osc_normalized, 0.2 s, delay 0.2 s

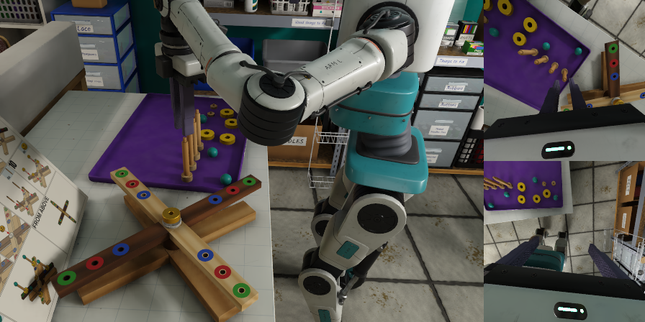R 277 -128 347, 0 0 -100, 0 -100 0, 128. L 423 330 150, 0 0 -100, -80 60 0, 24. Base. Camera 102 991 568, 22 -79 -57, -95 -29 3

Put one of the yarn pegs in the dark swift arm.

[0.000, 0.000, 0.000, 0.000, 0.000, 0.000, -1.00, 0.000, 0.000, -0.051, 0.000, 0.000, 0.000, 0.62, 0.000, 0.000, 0.000]
